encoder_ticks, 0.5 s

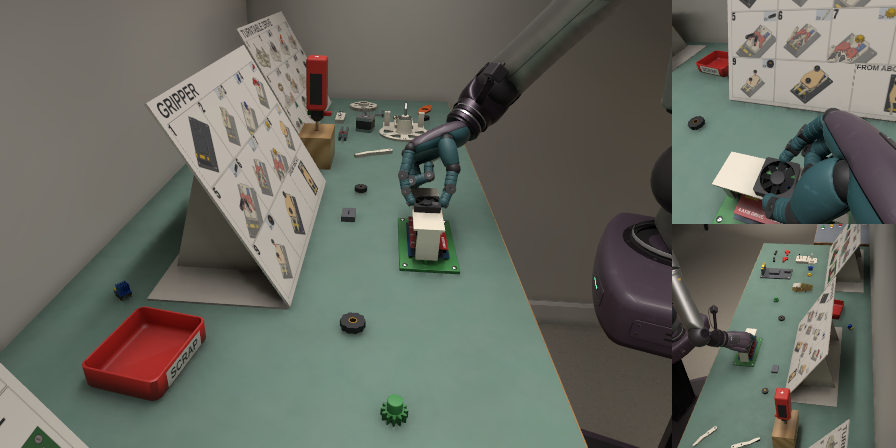R joints -9 15 -29 126 -105 -63 105, 413 89 930, -23 63 -74, 94 34 0, 22, tips 15 22 124, 14 71 125, 6 45 63, -10 42 56, -22 42 51. Torso joints 580. Base. Camera 237 800 1259, 37 -80 -46, -91 -43 1
1942,2214,1717,3477,857,1331,3242,22,15,22,124,14,71,125,6,45,63,-10,42,56,-22,42,51,580,0,0,2048

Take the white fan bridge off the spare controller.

1935,2181,1713,3466,824,1330,3289,6,16,37,121,17,55,122,6,45,62,-11,42,56,-21,41,51,580,0,0,2048
